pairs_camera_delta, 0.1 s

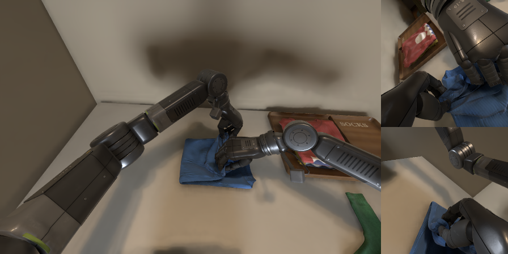R 113 128 517, -25 64 72, -96 -26 -10, 0, tips 17 45 121, 21 61 126, 4 59 125, -12 54 122, -28 56 109. L 125 33 608, -19 67 72, -98 -19 -8, 0, tips 17 -44 122, 22 -59 126, 4 -55 124, -13 -51 122, -27 -54 110. Base. Head 6 41. Camera 1331, -1 -69 -72

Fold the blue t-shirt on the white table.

R: position x=+22 y=+10 z=+8 rotation rx=+0.4 ry=-1.1 rz=+1.1 grip=+1 thumb thumb_x=+1 thumb_y=+14 thumb_z=-6 index index_x=-1 index_y=-14 index_z=-5 middle middle_x=+0 middle_y=-6 middle_z=-3 ring ring_x=+0 ring_y=+0 ring_z=+0 little little_x=+0 little_y=+0 little_z=+0 | L: position x=+22 y=+10 z=+7 rotation rx=+0.4 ry=-1.1 rz=+1.1 thumb thumb_x=+0 thumb_y=-16 thumb_z=-7 index index_x=-1 index_y=+14 index_z=-5 middle middle_x=+0 middle_y=+4 middle_z=-2 ring ring_x=+0 ring_y=-1 ring_z=+0 little little_x=+0 little_y=+0 little_z=+0 | head pan=+0.1 tilt=+0.0
